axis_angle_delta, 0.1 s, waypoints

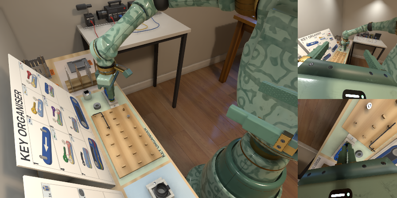R 452 -445 46, 0 0 -100, 63 78 0, 6. L 341 18 354, 21 -97 -7, -97 -21 -12, 110. Base. Camera 613 134 577, -37 -63 -69, -87 50 1

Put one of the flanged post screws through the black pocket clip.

right position: 0.0 -0.1 -0.1; rotation: -0.58 0.80 0.10 0.4; gripper: 0.0
left position: 0.0 0.0 0.0
base: 0.0 0.0 0.0
